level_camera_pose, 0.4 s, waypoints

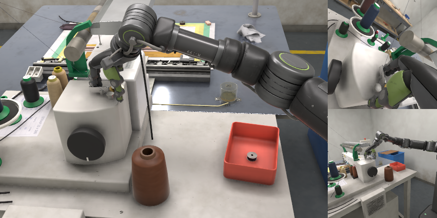R -155 490 774, 0 100 0, -74 0 67, 67, tips 16 9 114, 24 94 112, 7 92 114, -12 46 63, -26 44 58. Camera 711, -3 58 81, 100 4 0
R461623443500600500426500567067t500500500i500500500m500500500r500500500l500500500

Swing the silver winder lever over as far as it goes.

R460622439500600500425500566054i503495502m500501499
